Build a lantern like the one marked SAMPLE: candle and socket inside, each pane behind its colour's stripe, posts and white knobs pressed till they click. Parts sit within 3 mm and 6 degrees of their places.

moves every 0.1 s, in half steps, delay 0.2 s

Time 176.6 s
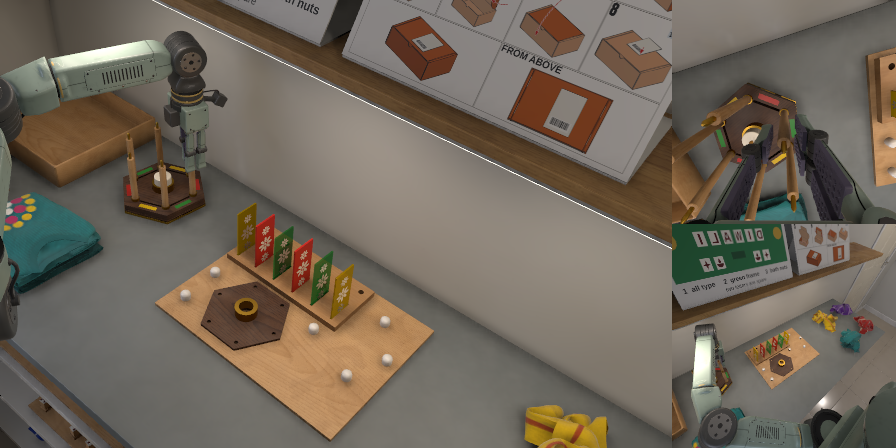C541 R443719557500600501558500418026e368667507

R519448476498496501500
R533470461501492502500
R551494440501488502500
R563508427500486500500e519506506
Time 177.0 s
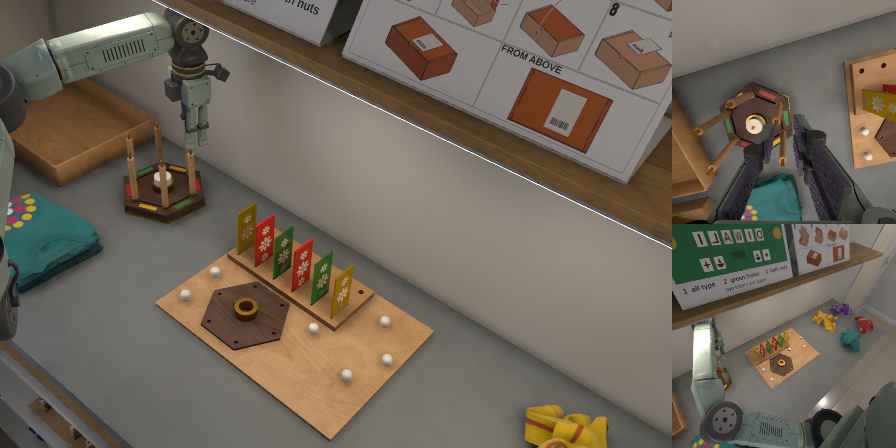C541 R446705554500600500560500420020e371660504

R567520421500486500500e522512509
R567522421500484500500
R569520418500484500500
R568520416497484499500e538520510
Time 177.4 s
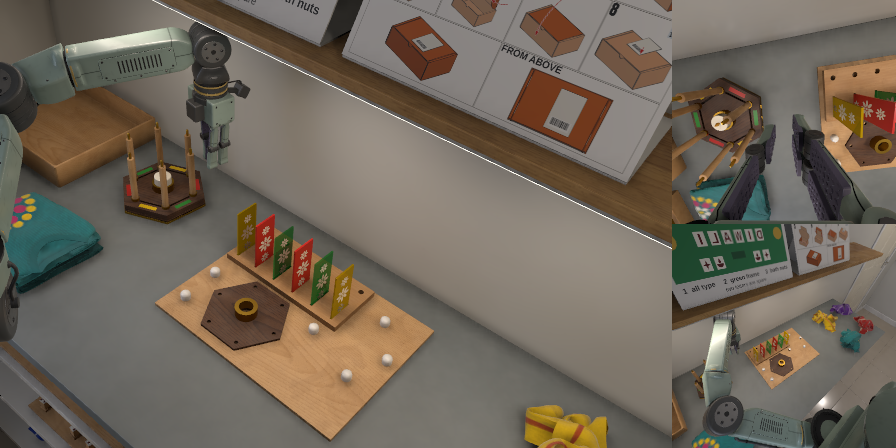C541 R459707538500600501568501426020e375660505

R564520422497486499500e543526512
R555520434499488498500e541516507
R541520454e530504502
R522520473500496500500
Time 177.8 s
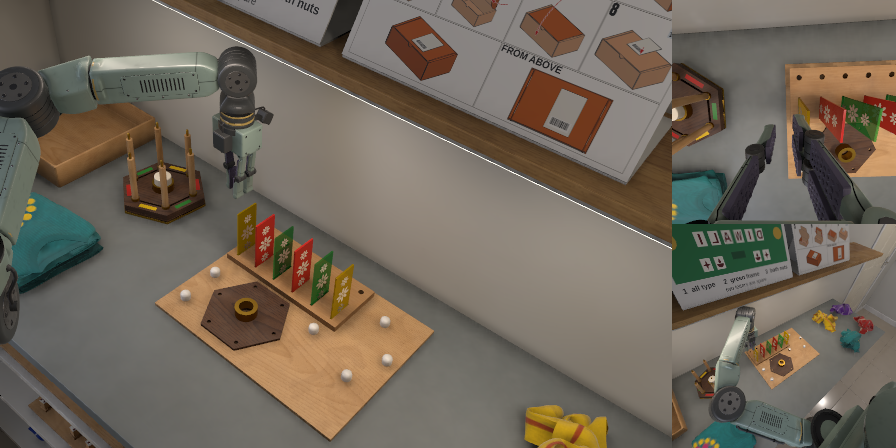C541 R473711522500600500575500434020e384662506

R507514491
hold
hold
hold
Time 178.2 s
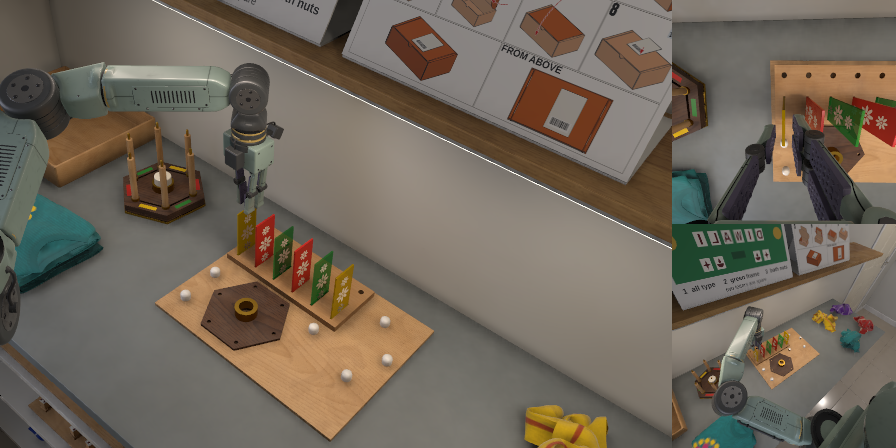C541 R477714517500600501577501436020e388663506

R500520500
R497544499
R497568499
R500580500
R500576500
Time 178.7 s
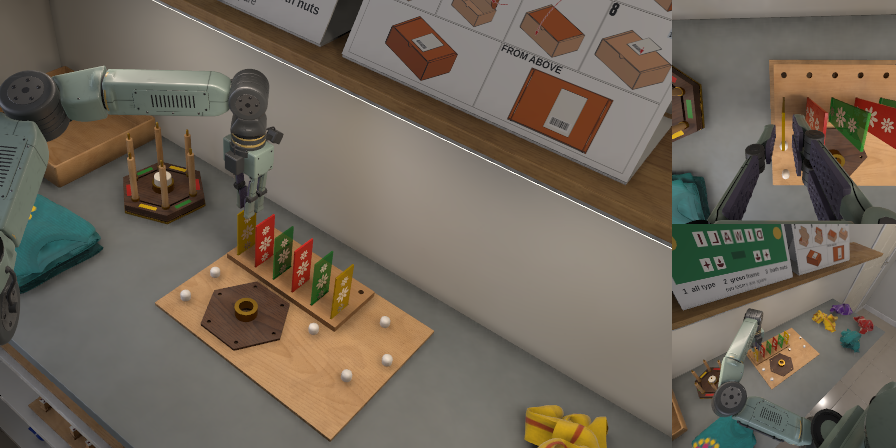C541 R477719517500600500577500436020e387665507

R500556500
R500528500
hold
hold
